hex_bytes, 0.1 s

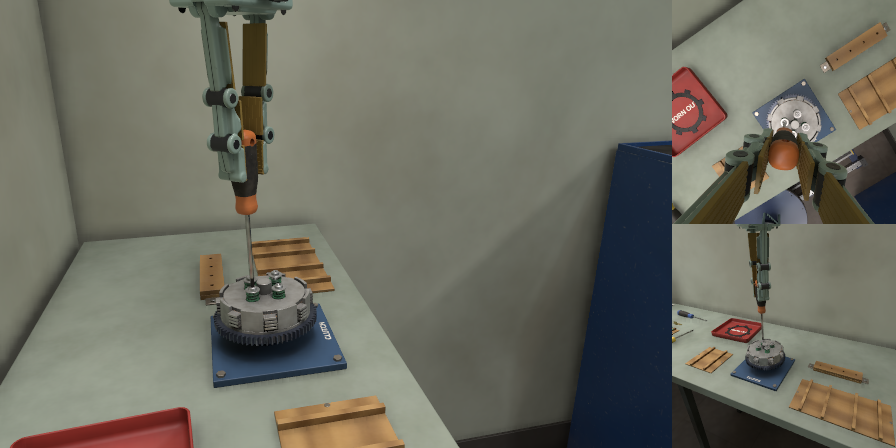R -110 127 624, 0 100 1, 46 0 89, 31. Base. Camera 395, 0 32 95, 100 0 0

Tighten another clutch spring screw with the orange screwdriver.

80080D80080B7F19F5E10800800800
